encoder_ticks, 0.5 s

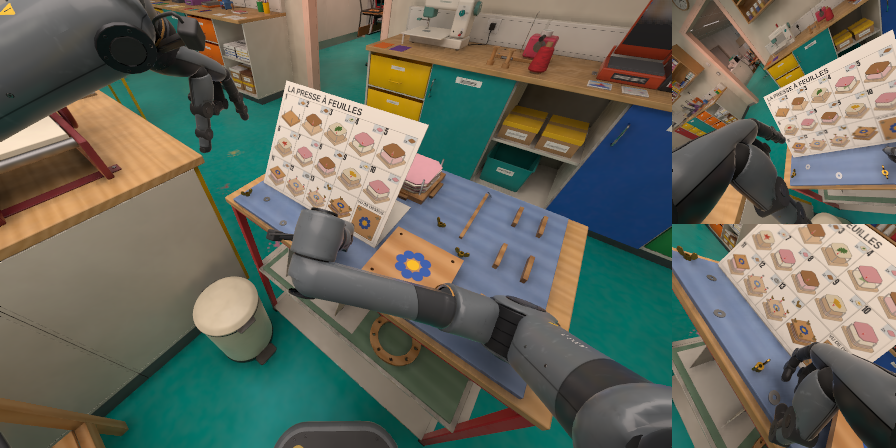R joints 40 23 -61 115 9 -110 89, 495 5 28, 0 -1 -100, 95 -32 0, 17, tips 17 23 107, 26 70 109, 6 44 75, -13 40 67. L joints 69 79 -38 122 81 -84 48, 557 193 311, 0 0 -100, -98 19 0, 71, tips 17 13 122, 29 -106 123, 6 -44 75, -13 -40 67. Torso joints 565. Base. Head 0 47. Camera 130 0 519, 68 -1 -73, -1 -100 0
2502,2309,1355,3357,2150,797,3064,17,17,23,107,26,70,109,6,44,75,-13,40,67,2833,2950,1614,3433,2967,1093,2594,71,17,13,122,29,-106,123,6,-44,75,-13,-40,67,565,0,0,2048,2042,2582

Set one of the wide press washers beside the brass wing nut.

2494,2312,1331,3333,2140,831,3082,17,17,23,108,26,70,109,6,44,75,-13,40,67,2831,2950,1613,3433,2966,1095,2594,71,17,13,121,29,-105,123,6,-44,76,-14,-40,67,566,0,0,2048,2044,2582
